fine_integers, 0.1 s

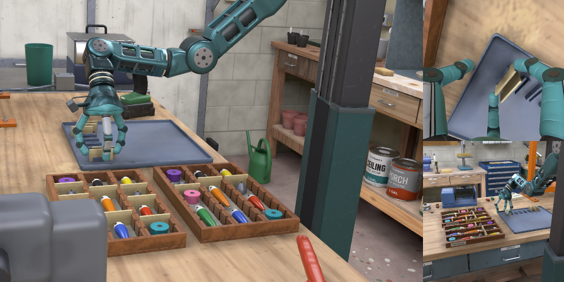R 560 190 38, -2 11 -99, 21 -97 -11, 71, tips 0 -43 153, 38 22 152, -38 22 152. Base. Camera 538 1486 490, -18 -94 -30, -98 16 8
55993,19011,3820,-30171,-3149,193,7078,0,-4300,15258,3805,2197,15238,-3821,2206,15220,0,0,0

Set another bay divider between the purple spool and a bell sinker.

55991,19008,3840,-30171,-3149,197,5384,0,-3644,15208,3059,1743,15233,-3075,1753,15214,-4,-1,-2
